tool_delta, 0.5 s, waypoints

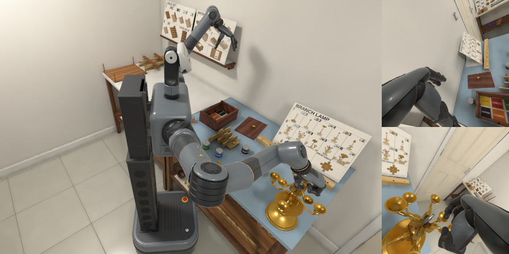R 480 695 490, 4 100 -3, 97 -5 -23, 7, tips 17 30 108, 25 63 109, 6 44 75, -13 40 66. L 242 470 1383, 1 100 0, -99 1 11, 96, tips 17 13 122, 29 -106 123, 6 -107 125, -18 -107 121. Base. Camera 966, 3 63 77, 100 -5 0

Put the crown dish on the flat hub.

R497501490500500500501t500499502i500503503m500500502r500500500 L500500500500500500500t500500500 B500500500
